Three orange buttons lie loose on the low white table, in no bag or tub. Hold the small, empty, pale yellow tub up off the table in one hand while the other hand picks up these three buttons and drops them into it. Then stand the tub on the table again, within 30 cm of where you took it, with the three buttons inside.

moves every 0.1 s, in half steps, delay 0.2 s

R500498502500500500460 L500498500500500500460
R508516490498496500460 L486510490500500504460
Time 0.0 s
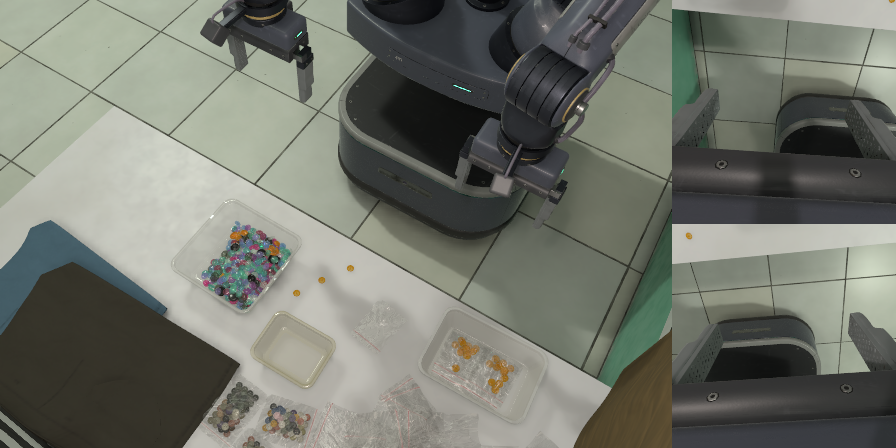C560 R475668410500600500417500555110e490582481 L556681362500600500417500555110e604583410

R519540475498490500460 L465528475498498512460
R529564463498486502500 L443544460497496518460
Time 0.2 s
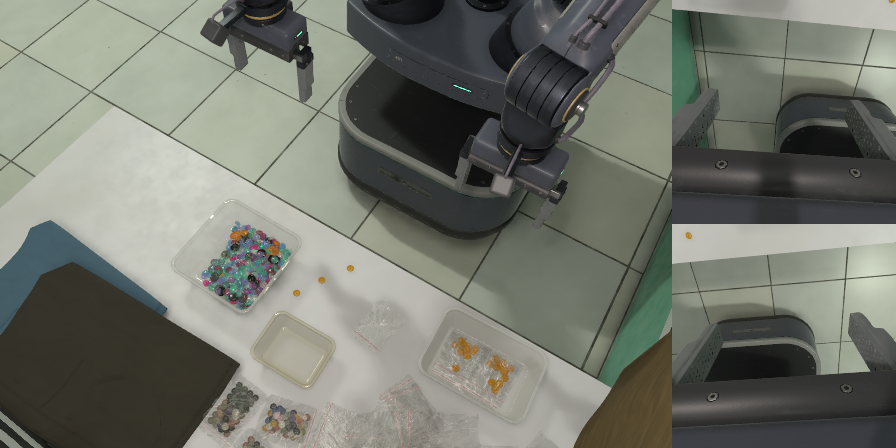C560 R475668410500600500417500555110e490582481 L556681362500600500417500555110e604583410

R535578453496484502500 L430552450495494522460
R538582449494482502460 L428554446495494524460
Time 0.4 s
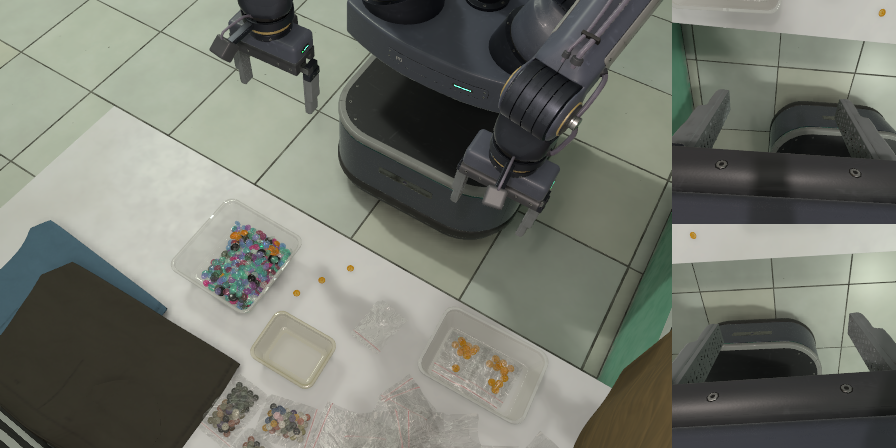C560 R477674406500600499414500551102e490583478 L551686359494600499416496554084e602584407

R538582449494480502460 L426554444495496524460
R538580449494480502463 L426554446495496524467
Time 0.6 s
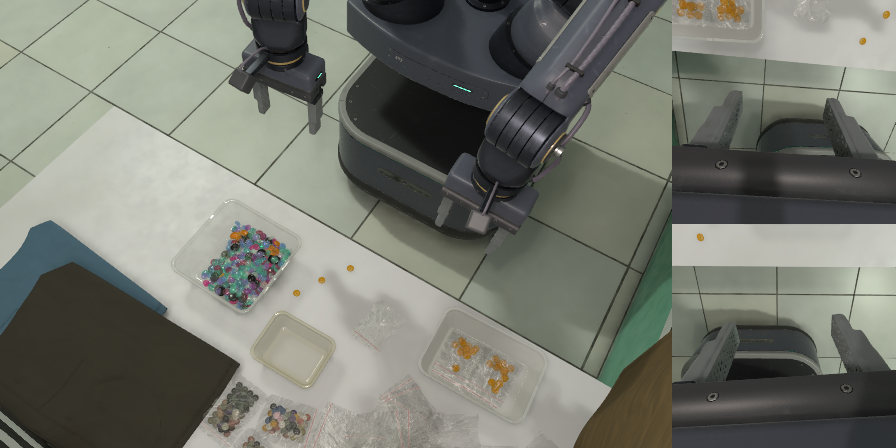C560 R481684400499600498411500546073e490586471 L543692353486599498416489553066e598588401

R538582449494482500500 L426556446495494524500
R540582449494482500500 L426554446495494524500
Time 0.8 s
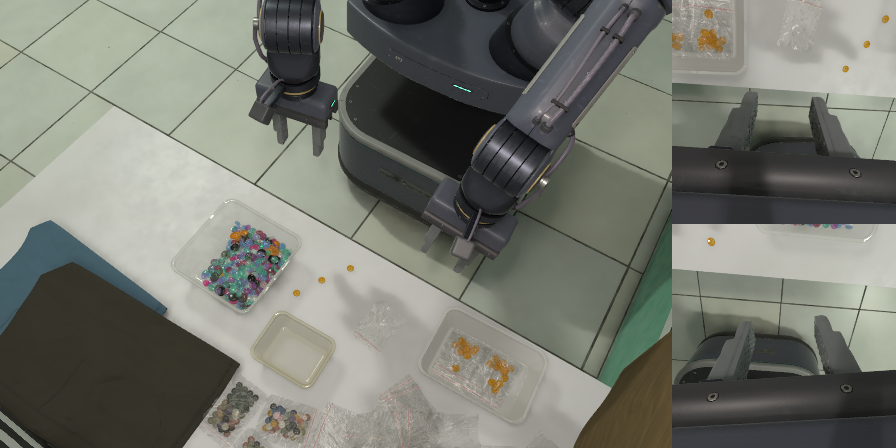C560 R485693394499600496408500538044e491589464 L535698347478597497416483552037e594593395

R540584449496482502500 L426554444495494526500
R538584447496480502500 L426554444495494526500
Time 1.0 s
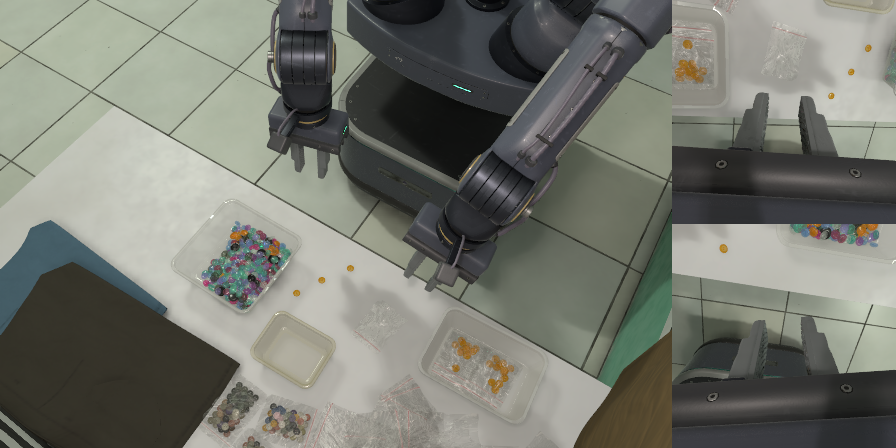C560 R488699390499600495406501534029e491594456 L529702342472596495416478550026e591599389

R538582449494480502500 L426554444495496524500
R538582449494482502500 L426552444495496524500
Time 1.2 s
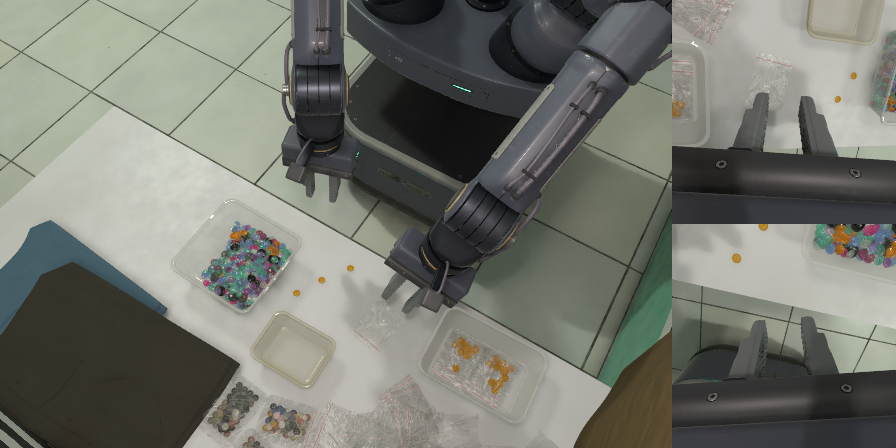C560 R494711383499600493403501525029e493600449 L519710335461592493418469548026e588607383

R540580449494482502500 L426552446495494524500
R533570455494484500500 L437550458495494520500
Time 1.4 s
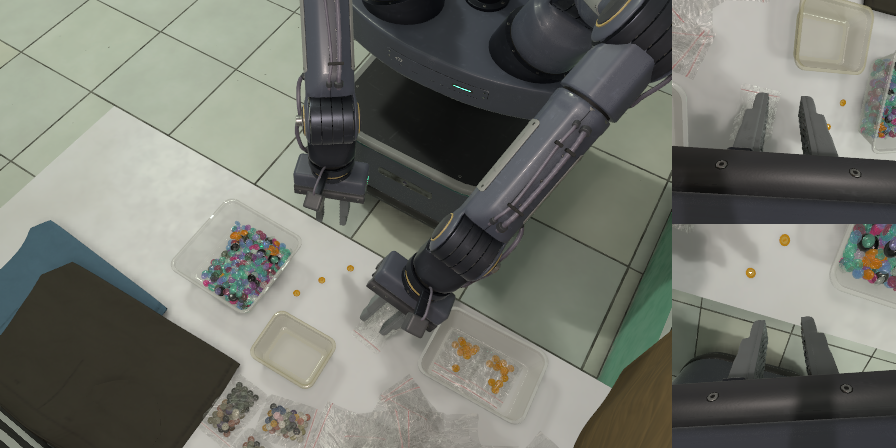C560 R497721377499600491402500518029e494607442 L510716329453588492421462548026e586616378

R527558465496486500500 L449546472495496516500
R515536478 L468530487
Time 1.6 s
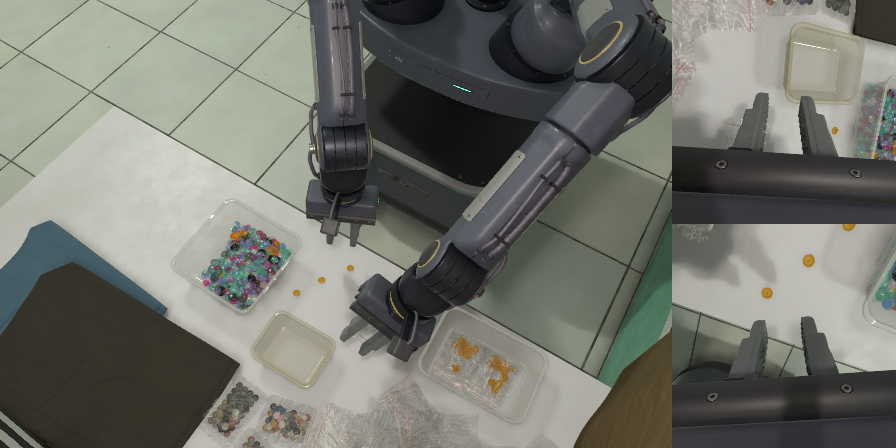C560 R502729372499599489401500511029e497615435 L502722323446584490423456546026e583626373

R508514492498496500500
R502500498 L496498502
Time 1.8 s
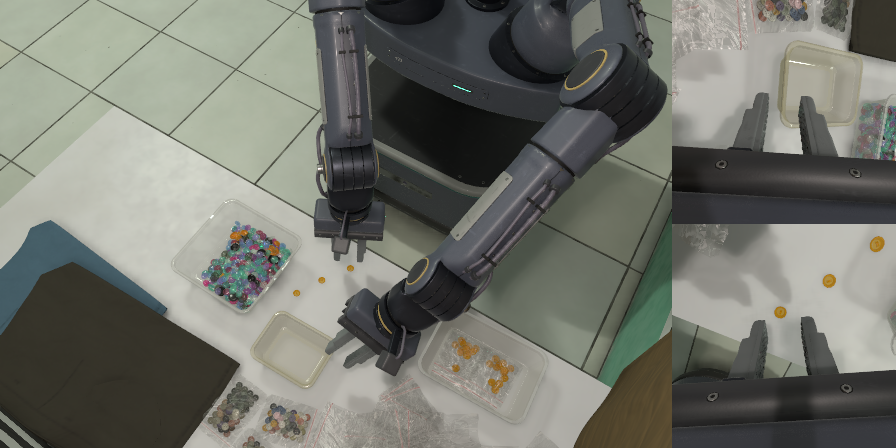C560 R504735368499599489400500507029e498621431 L498727321443581488424453546026e581634371

hold
L500498500
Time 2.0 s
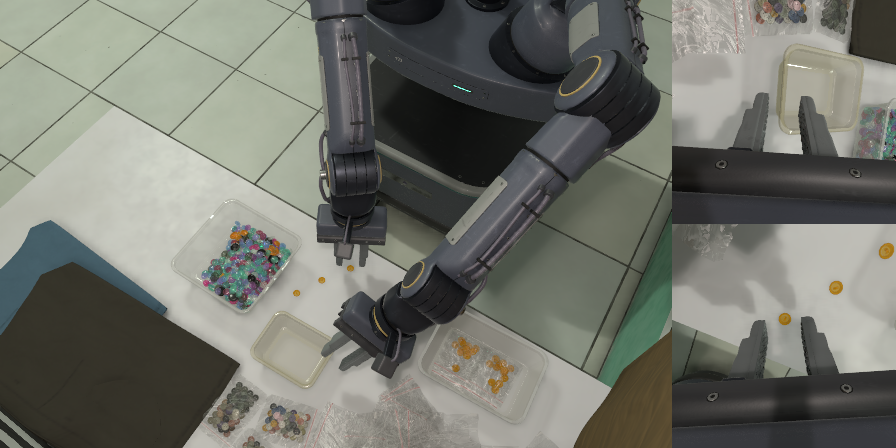C560 R505736367500599488400500506029e499623430 L497728321443581488425453546026e580636371

hold
hold
R500496502
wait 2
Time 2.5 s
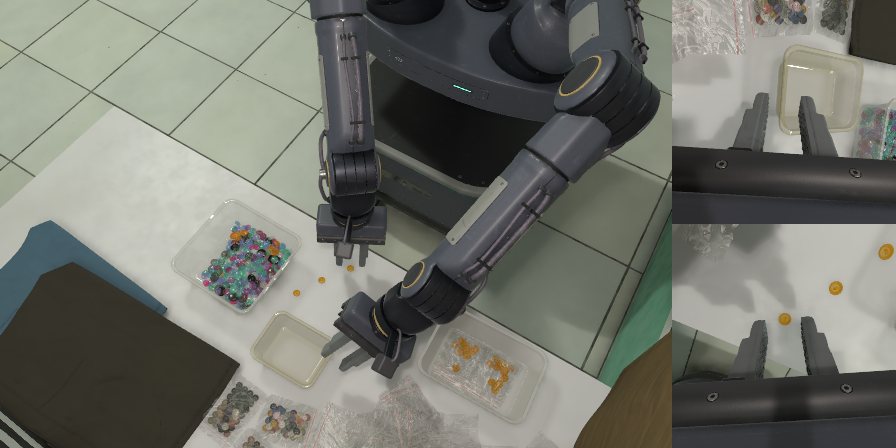C560 R504736367500599488400500506029e498623430 L497728321443581488425453546026e580636371

L498502500
L486518498500500502500
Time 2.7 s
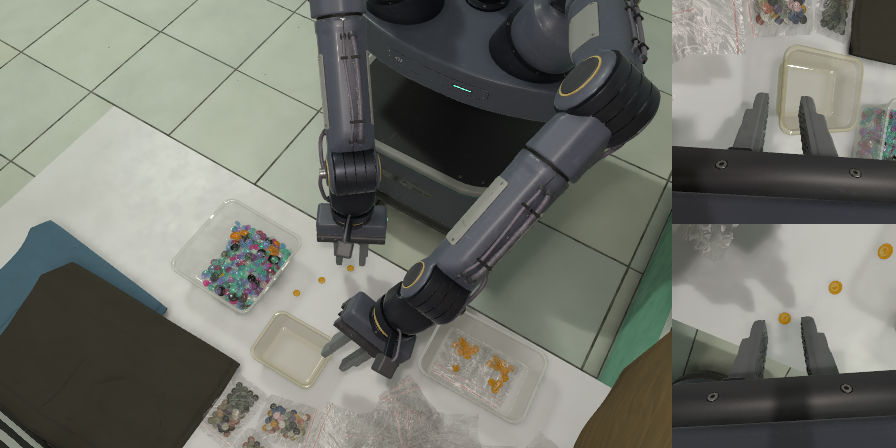C560 R504736367500599488400500506029e498623431 L497728321443581488425453546026e580636371

L474534495
L470542495
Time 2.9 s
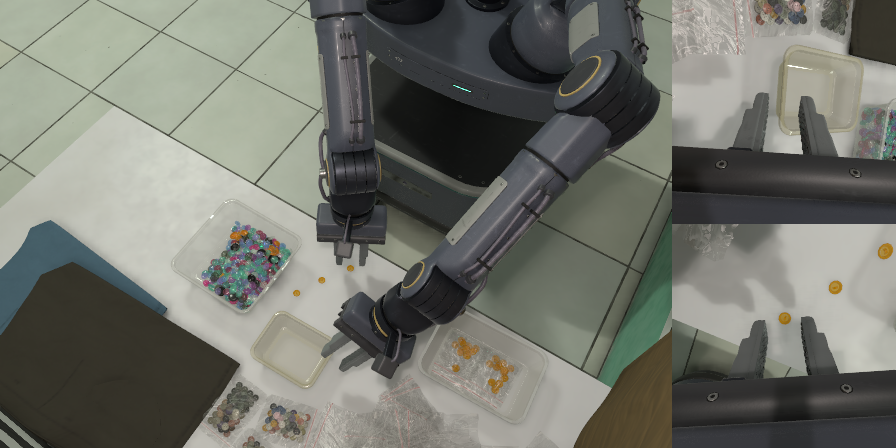C560 R504736367500599488400500506029e498623431 L497728321443581488425453546026e580637371

L472536495498500500500
L484522497
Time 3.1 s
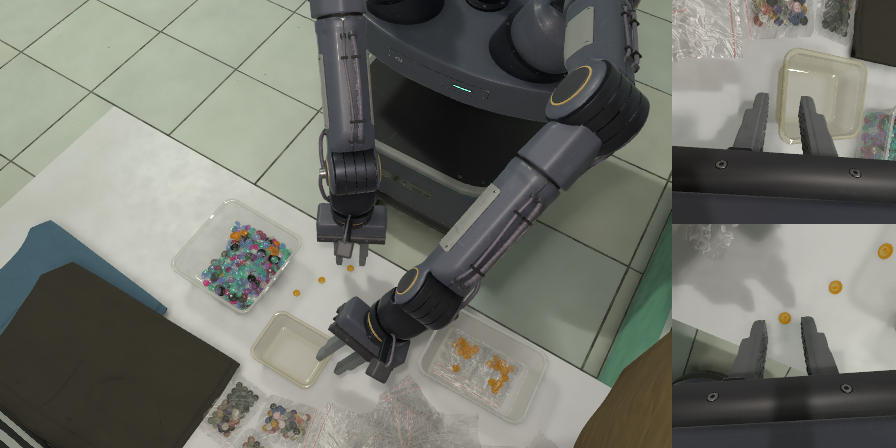C560 R504736367500599488400500506029e498623431 L494732320442580488425453546026e577641370

hold
L500498500
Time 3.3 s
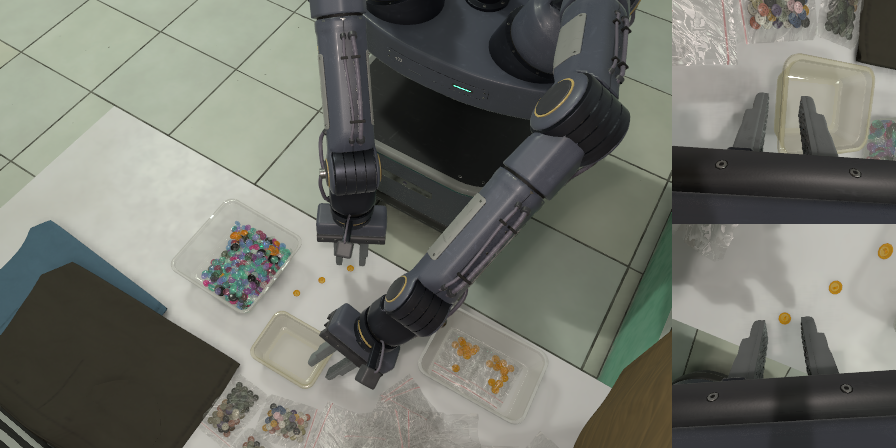C560 R504736367500599488400500506029e498623431 L491737319442580488425453546026e574646371

L500498500500500500497
hold
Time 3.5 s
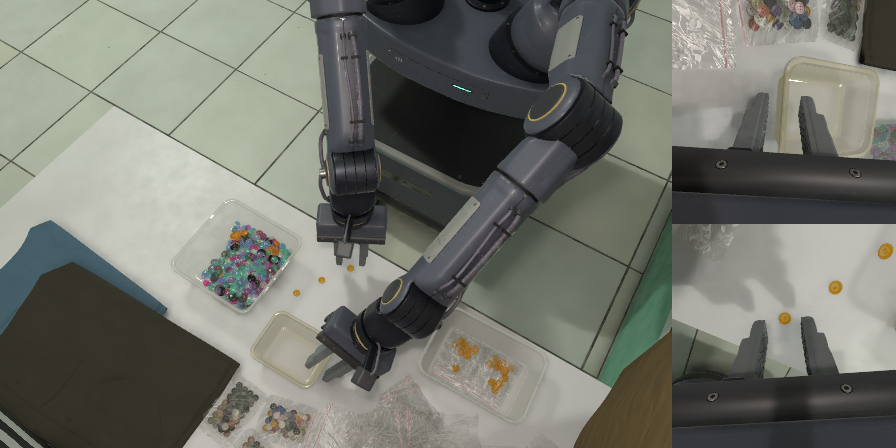C560 R504736367500599488400500506029e498623431 L490737319442580488425453546026e574647371

hold
L500498502500500500497
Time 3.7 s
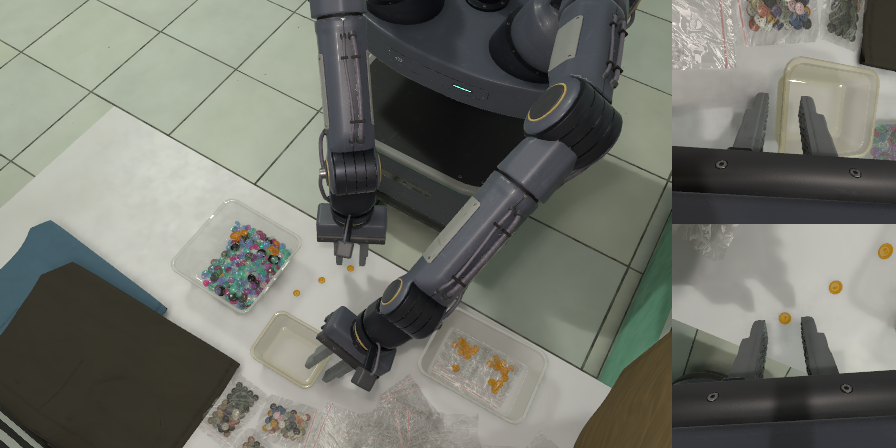C560 R504736367500599488400500506029e498623431 L490738319442580488425453546026e573648371

hold
L500498502500500500497
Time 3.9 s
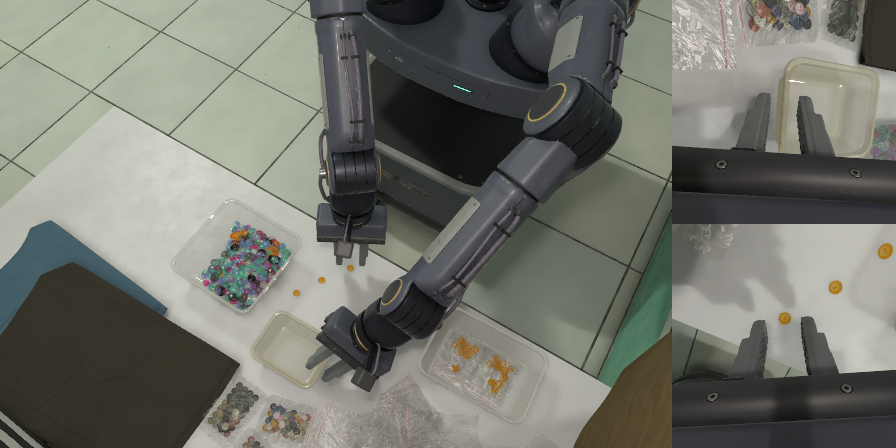C560 R504736367500599488400500506029e498623431 L490738319442580488425453546023e573648371

hold
L500498502500500500497
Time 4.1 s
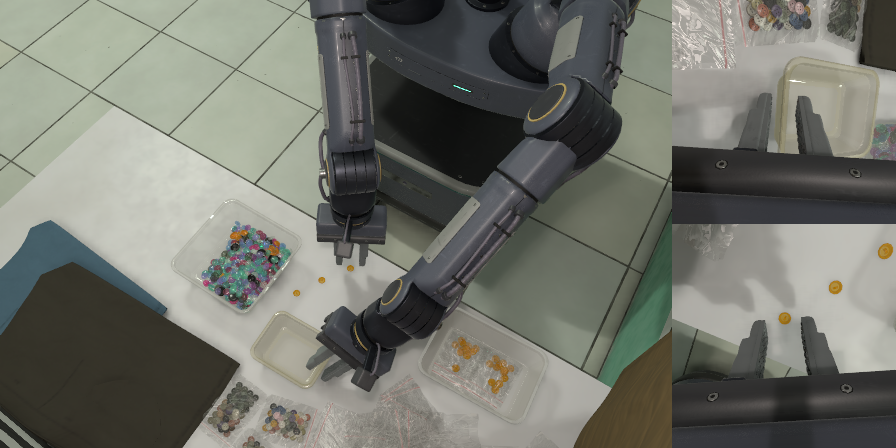C560 R504736367500599488400500506029e498623431 L490738319442580488425453546021e573648371

hold
L500496500498500500497
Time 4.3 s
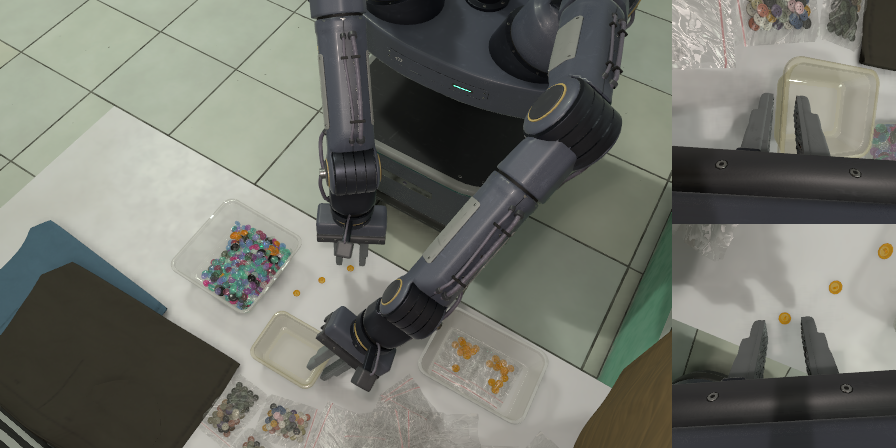C560 R504736367500599488400500506029e498623431 L490738319442580488425453546018e573648371

hold
L500498500500500500497
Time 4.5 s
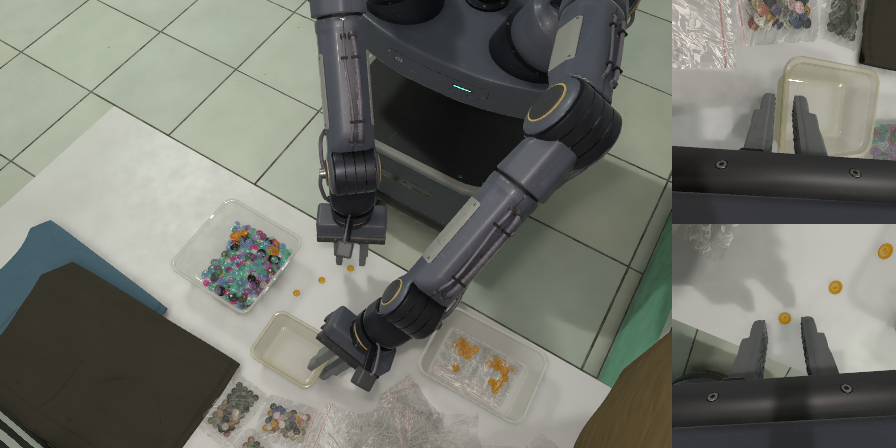C560 R504736367500599488400500506029e498623431 L490738319442580488425453546015e573648371

hold
L500498502500500500497
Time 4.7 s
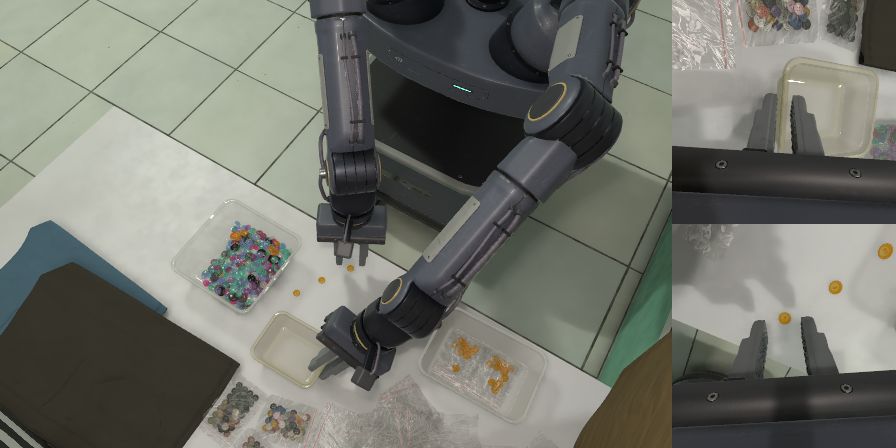C560 R504736367500599488400500506029e498623431 L490737319442580487425453547012e573647371

hold
hold
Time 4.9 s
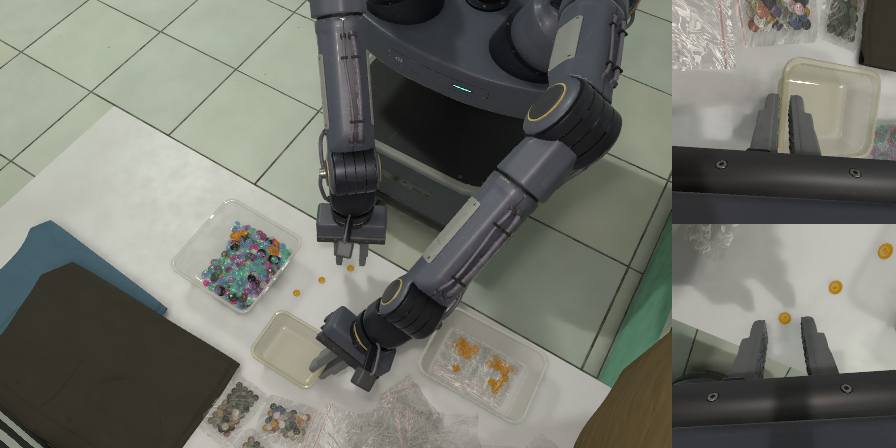C560 R504736367500599488400500506029e498623431 L490737319442580488425453546008e573648371

L502494502
L506474502500504500500
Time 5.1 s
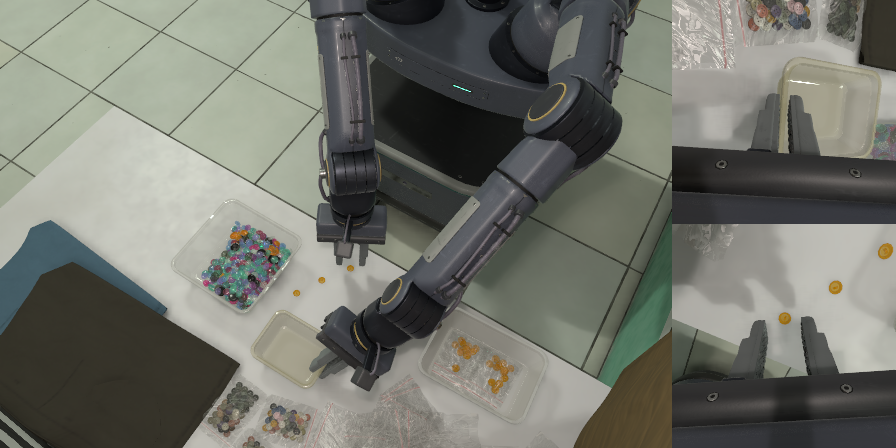C560 R504736367500599488400500506029e498623431 L490737319442580488425453546007e573648371

L514454504500508500500
L540452513500514500500
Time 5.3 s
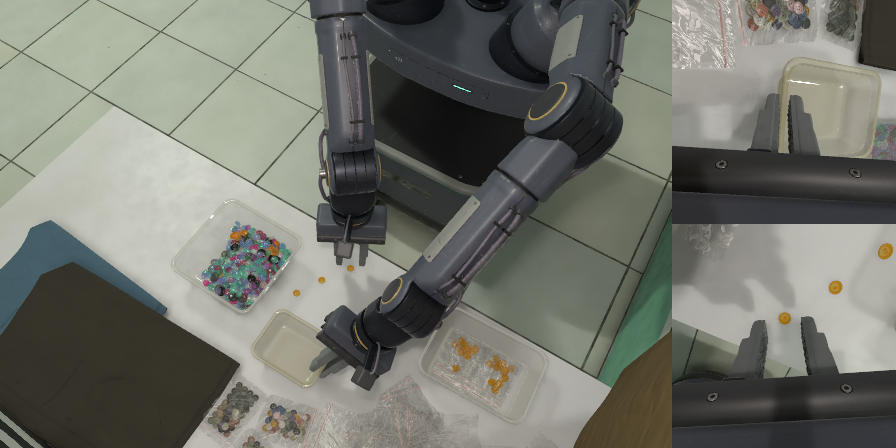C560 R504736367500599488400500506029e498623431 L490737319442580488425453547007e574647371

L565462524500518500500
L579468527500520500500
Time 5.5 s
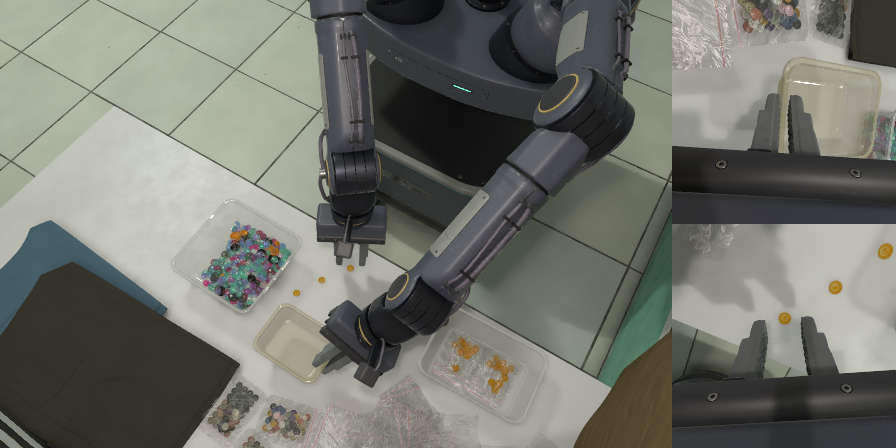C560 R504736367500599488400500506029e498623431 L492731320441580490427453549007e576644371

L579472529500520500500
L563480524500516500500
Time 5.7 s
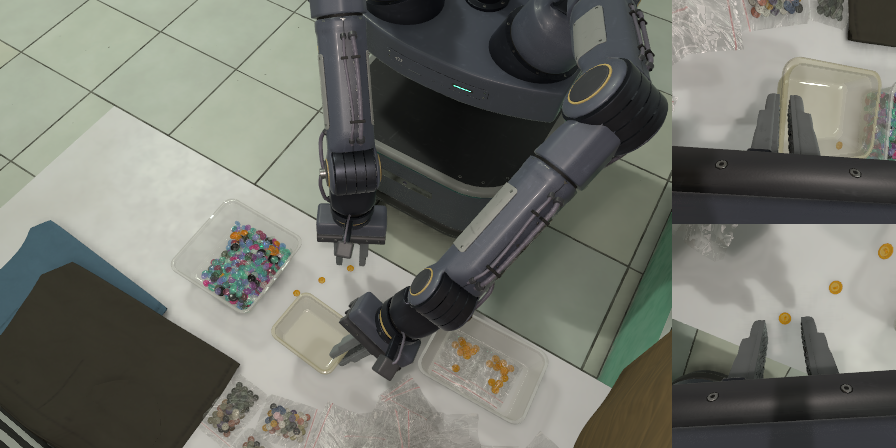C560 R504736367500599488400500506029e498623431 L501727323441580494431453555007e583638369

L549484518500512500500
L526492511
